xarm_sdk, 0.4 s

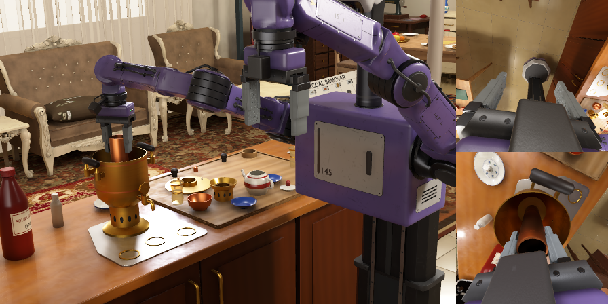R 375 -585 1175, -1 -1 -100, -52 86 0, 48. L 560 172 1409, 0 0 -100, 0 -100 0, 94. Base. Camera 1333 890 1684, -65 -70 -29, -73 69 -3
right.set_servo_cartesian([374.6, -584.9, 1175.1, -179.9, -0.4, -148.9])
right.set_gripper_position(431)
left.set_servo_cartesian([559.7, 171.8, 1409.0, 180.0, -0.1, 0.0])
left.set_gripper_position(850)
base.move(0.0, 0.0, 0.0)

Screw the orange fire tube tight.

right.set_servo_cartesian([374.3, -586.4, 1177.0, -179.9, 0.1, -149.4])
right.set_gripper_position(336)
left.set_servo_cartesian([560.4, 170.0, 1409.2, 180.0, -0.1, 0.0])
base.move(0.1, 0.0, 0.0)
